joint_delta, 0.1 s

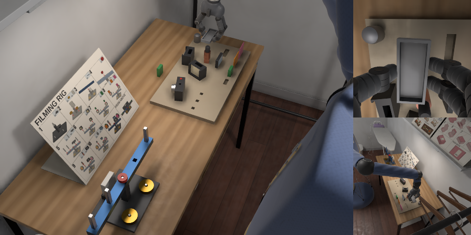R joints 104 54 -122 69 -71 14 -87, 851 -659 114, 3 0 -100, -98 -21 -3, 38, tips 0 -31 176, 15 30 178, -15 31 178. Torso joints 714. Base. Camera 21 590 1156, 43 -52 -73, -77 -64 0

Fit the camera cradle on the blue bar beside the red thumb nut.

R537503509519455502505485t500519494i500484495m500484496 B500500500
